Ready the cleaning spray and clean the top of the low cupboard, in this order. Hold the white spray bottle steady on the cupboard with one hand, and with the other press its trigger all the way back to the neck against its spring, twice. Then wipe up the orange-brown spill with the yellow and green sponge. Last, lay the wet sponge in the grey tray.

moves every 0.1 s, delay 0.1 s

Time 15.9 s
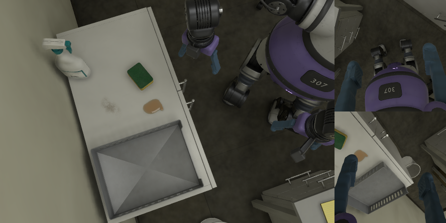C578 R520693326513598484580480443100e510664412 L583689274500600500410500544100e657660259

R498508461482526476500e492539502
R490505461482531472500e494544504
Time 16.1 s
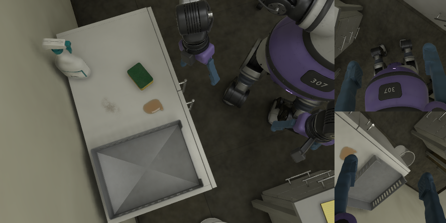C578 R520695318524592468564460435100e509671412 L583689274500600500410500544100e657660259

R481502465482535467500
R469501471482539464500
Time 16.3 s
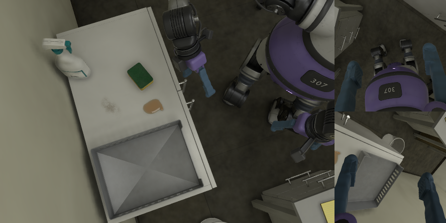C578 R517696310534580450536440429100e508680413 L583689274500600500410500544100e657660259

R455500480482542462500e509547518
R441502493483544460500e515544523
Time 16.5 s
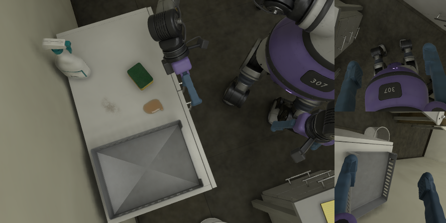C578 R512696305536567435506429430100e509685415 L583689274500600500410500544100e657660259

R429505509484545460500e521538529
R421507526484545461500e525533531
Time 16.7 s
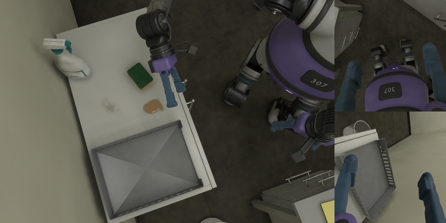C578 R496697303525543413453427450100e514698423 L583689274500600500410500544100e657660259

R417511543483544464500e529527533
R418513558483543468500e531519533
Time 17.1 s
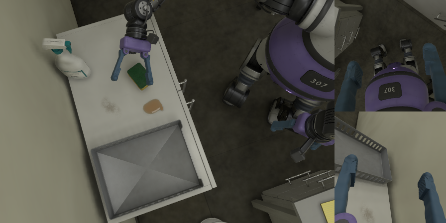C578 R461702324480518404408462512100e527707437 L583689274500600500410500544100e657660259

R444509578485533482500e529503526
R456506574487528487500
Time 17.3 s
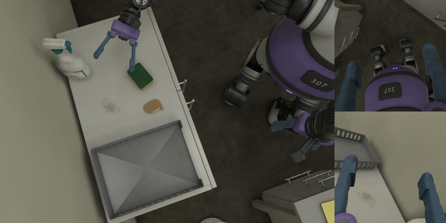C578 R447704340457512410411480540100e533708442 L583689274500600500410500544100e657660259

R468503564490523490500
R478501550492518494500
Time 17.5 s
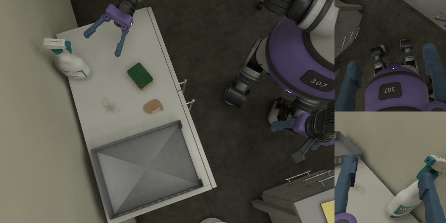C578 R438705356442509419419492558100e538708446 L583689274500600500410500544100e657660259

R487500533495512497500
R494500516497506499500
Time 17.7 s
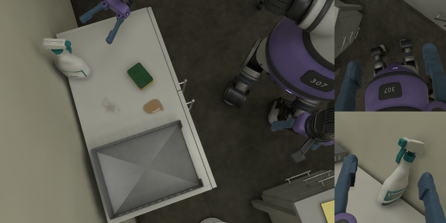C578 R434705366433507426426498567100e540707448 L583689274500600500410500544100e657660259

hold
hold
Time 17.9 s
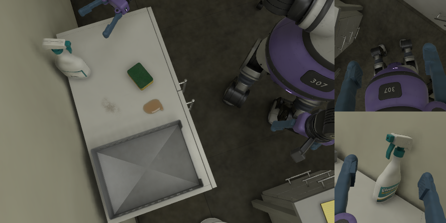C578 R434705368431507428428500569100e541708448 L583689274500600500410500544100e657660259

hold
hold
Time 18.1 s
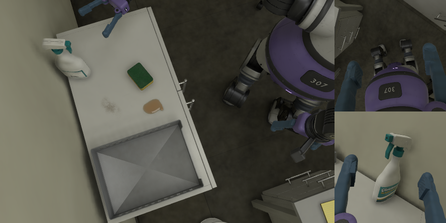C578 R434705368431506428428500569100e541708448 L583689274500600500410500544100e657660259

hold
R500500499
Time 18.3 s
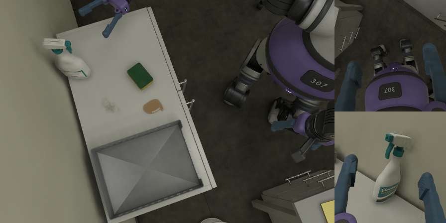C578 R434705368431506428428500569100e541708448 L583689274500600500410500544100e657660259

hold
hold
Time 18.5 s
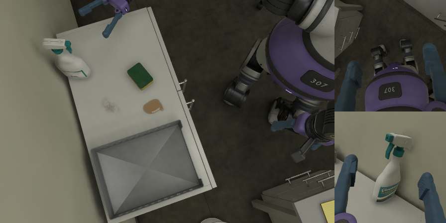C578 R434705368431506428428500569100e541707448 L583689274500600500410500544100e657660259

hold
R485510495501497499500e487513486
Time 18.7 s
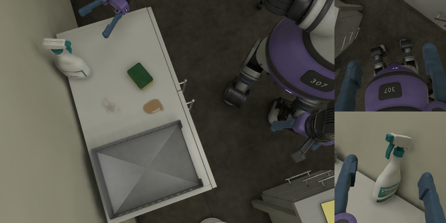C578 R434705368431506428428500569100e541707448 L583689274500600500410500544100e657660259

R470520490503493497496e474522471
R464524487503492497500e468516466
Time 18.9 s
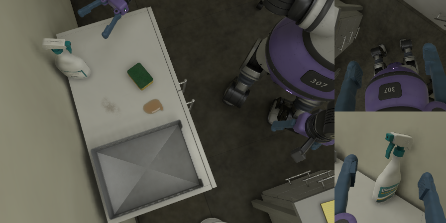C578 R429708366433508426426500567100e535713442 L583689274500600500410500544100e657660259

R466523487502493498492
R468519484502494498500
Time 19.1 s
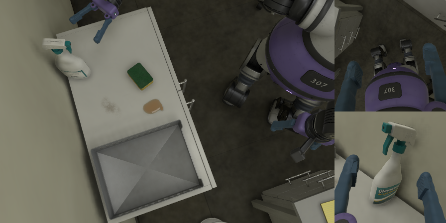C578 R421714363438511422422500562092e528715434 L583689274500600500410500544100e657660259

R468517479502495498494
R472513475
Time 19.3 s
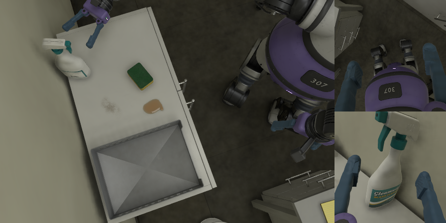C578 R414717359442513419419501558087e521713426 L583689274500600500410500544100e657660259

R476508473501500500494
R480501474
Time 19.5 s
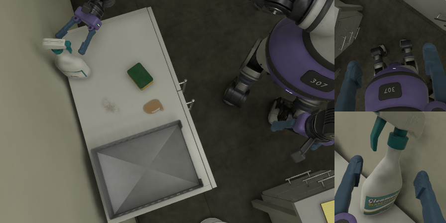C578 R408720353444513418418501557081e515712419 L583689274500600500410500544100e657660259

R484496478
R490496487
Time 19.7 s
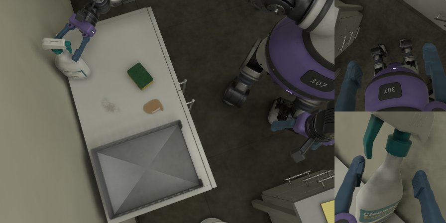C578 R404720348444513418418500557080e512710413 L583689274500600500410500544100e657660259

R496498495
hold
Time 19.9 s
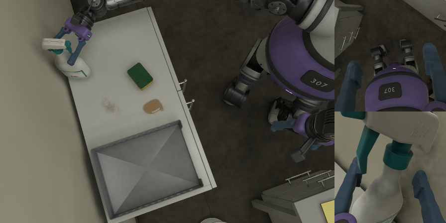C578 R403719346443513419418500557080e511709412 L583689274500600500410500544100e657660259

R501500500500500500460
R500500500500500500460
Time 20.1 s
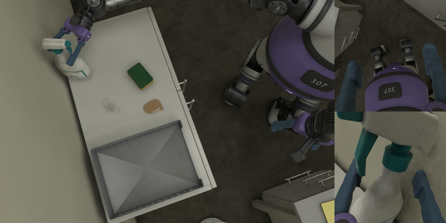C578 R403719346443514419418500557080e511709412 L583689274500600500410500544100e657660259

R500500500500500500460
R500500500500500500460
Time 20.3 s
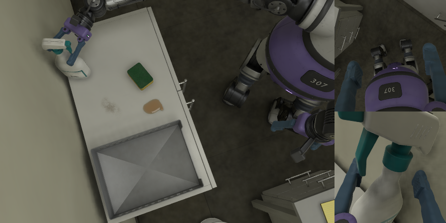C578 R403719346443514419418500557063e511709412 L583689274500600500410500544100e657660259

R500500500500500500460
R500500499500500500462
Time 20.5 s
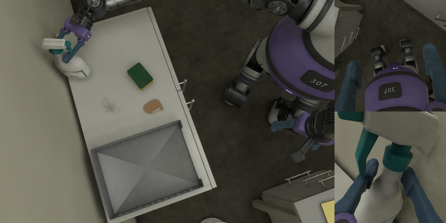C578 R403719346443514419418500557030e511709412 L583689274500600500410500544100e657660259

hold
R500500500
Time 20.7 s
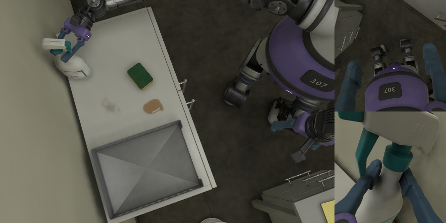C578 R403719346443514419418500557029e511709412 L583689274500600500410500544100e657660259

hold
hold
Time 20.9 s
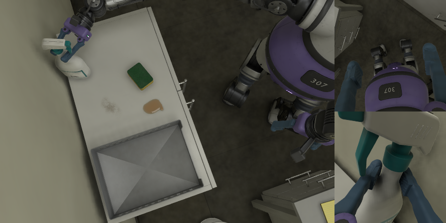C578 R403719346443514419418500557029e511709412 L583689274500600500410500544100e657660259

R504493498 L492503506497505506486e502495500
R511485495500498500500 L485506511495509511472e506492499
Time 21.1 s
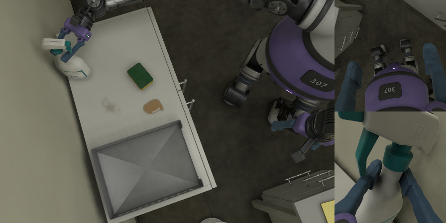C578 R403719346443514419418500557029e512709413 L582689275499600499411499545100e658659259

R523475491500496500500e507494520 L484507514494511513500e505496498
R534472486500494500500e510496523 L484507514493511514460
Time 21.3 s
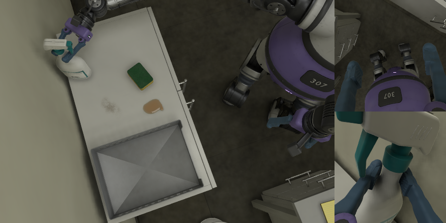C578 R406716344445514418417500556028e513707417 L578691278489599495415494552095e659658259

R540478484499493500500e513500523 L484507513494511514472
R543486483499492500500 L483507513494511513483
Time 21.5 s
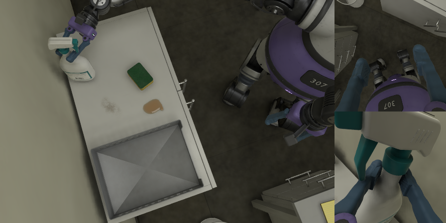C578 R414711341449515415414500552027e516707422 L575692281479597491421488560058e659659258

R544490483499492501500 L483506514494511513500
R544491483499492501500 L483506514494511513486
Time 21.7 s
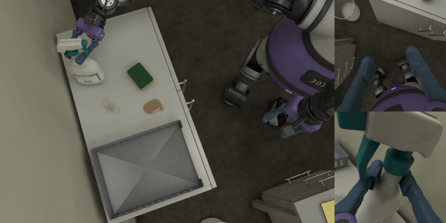C578 R424709337454515413412500547026e519709427 L571694283469594489427484567044e659660258

R545491482500491500500 L484506514494511514500
R545492482500491500500 L484507514494511514486
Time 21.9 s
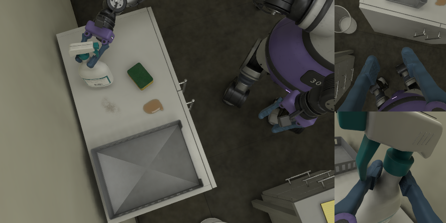C578 R433708333459514410409500542026e522710430 L567695287459590488435480573030e660662257

R544492482499492500500 L484506514494511514500
R544493483499492500500 L483506515494511513489
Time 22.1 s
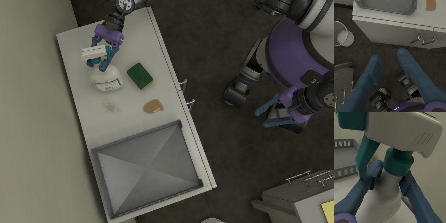C578 R443707329465515408407500536025e524711432 L563697290448585487444478580016e660664256

R544493483499492500500 L483506515494511513500
R545495483500492501500 L484506515494511514495
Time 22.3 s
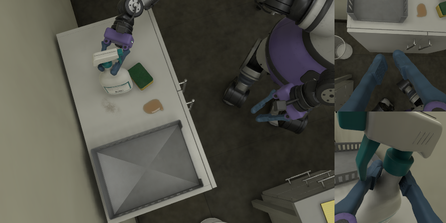C578 R453706326470515406405500530025e526711434 L559698293439579488453476585002e659666256

R545496482500492501500e505497507 L484506514494511514500
R544497482499492500500 L484505514494511513500
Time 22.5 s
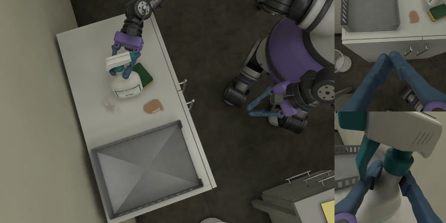C578 R463705322476515404403499524025e527711436 L555700296431571490463476590000e659669255

R544497482499492500500 L484506515493511513500
R544499483500492500500 L484506515493511514500
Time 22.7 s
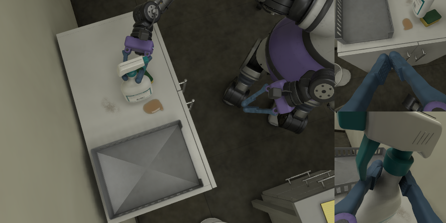C578 R472705318481514403402500519025e528711437 L551701299423564493473478594000e658671255

R545501484500492500500 L484506515494511514500
R545503484500493500500e502503500 L484505515494511513500
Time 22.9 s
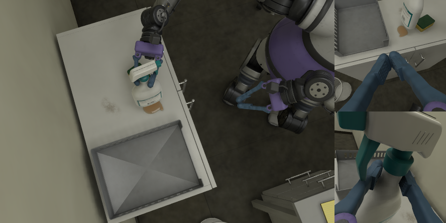C578 R482705314487514402401500513025e528710437 L548702303417555496483481597000e657675255

R543508485500494500500 L484505515494511513500
R541512486500495500500 L485506515494510513500
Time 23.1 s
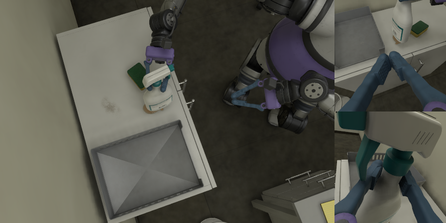C578 R492706310492514401400500508025e529711437 L544704306412547501493484598000e655680256

R534513489500496500500e501501500 L485506515494510513500
R526510492500497500500e501505499 L486505514494510513500
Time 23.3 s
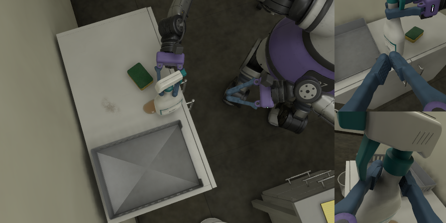C578 R501710307495514401400500505025e529711437 L540705309408538506502488599000e654685257

R514505496e501504499 L492503509496507508500
hold
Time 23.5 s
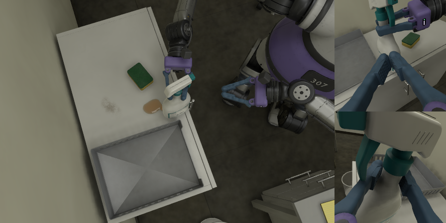C578 R505712306497514401400500503025e529712437 L537706312406531512510493599000e653689257

R501498501
hold
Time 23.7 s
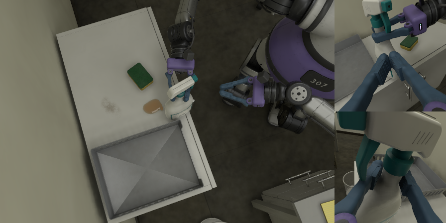C578 R506712306497514401400500503025e529712437 L537706312405530512511494599000e653689257

L500500500
hold
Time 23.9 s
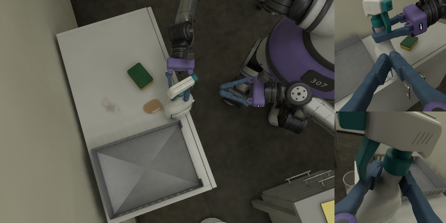C578 R506712306497514401400500503025e529712437 L537706312405530512511494599000e653689257

hold
hold
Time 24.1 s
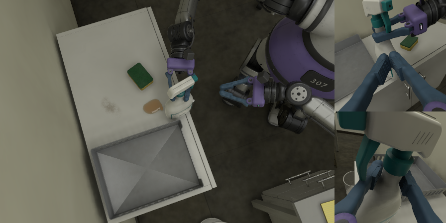C578 R506712306497514401400500503025e529712437 L537706312405530512511494599000e653689257

hold
R500506499502500500500 L491502504500501502500
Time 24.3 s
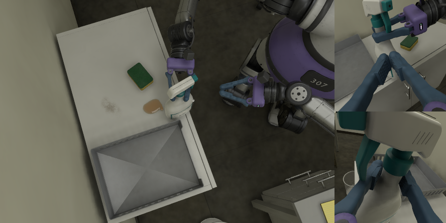C578 R506712306497514401400500503025e529712437 L537706312405530512511494599000e653689257

R500514497504500500500 L482504508499502504500
R500514498 L478506509498503504500
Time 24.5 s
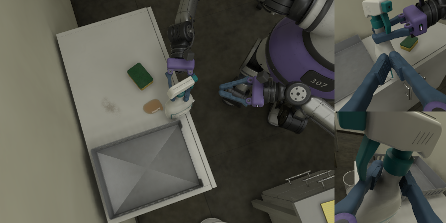C578 R506714305497516401400500503025e528711437 L534707313405528513512494599000e651691259

R501509499501500500527 L479505509498503504500
R501503500 L480504510498503504500
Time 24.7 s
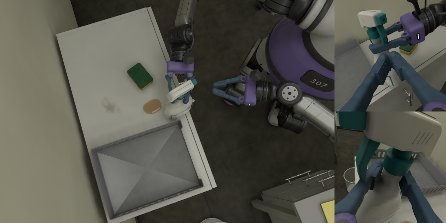C578 R506718305497517402400500503025e528711437 L529708315404525515515496599000e647693262

R500502500 L480504509498502503500e486514515
R499507501499499499500 L482505507499502503500e489518514
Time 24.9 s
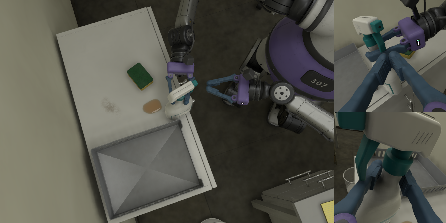C578 R506718305497517402400499503044e528711436 L525709317404523517517498599000e644696266

R499511501497498499500 L487504505499502503500e493513510
R500508501 L493501503e495505506
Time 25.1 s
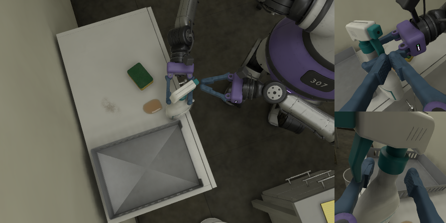C578 R505720305498516401400500502052e531717436 L521710319404521518518499598000e642699268

Le497502503
hold
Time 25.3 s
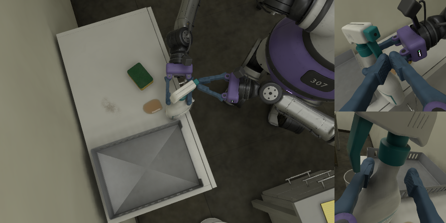C578 R505721305499514401400500501052e531718436 L520710320404521518519500598000e642699269

R500500500500500500460
R500500500500500500460
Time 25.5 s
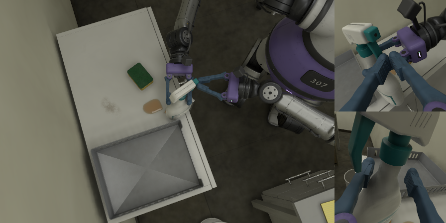C578 R506721305499514401400500501052e531718436 L520710319404521518519500598000e642699269

R500500500500500500460
R500500500500500500460
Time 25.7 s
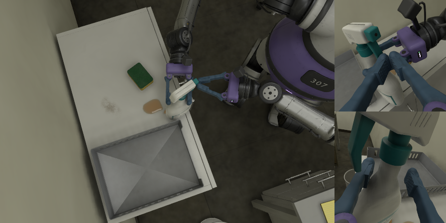C578 R506721305499514401400500501041e531718436 L520710319404520518519500598000e642699269

R500500499500500500463
hold
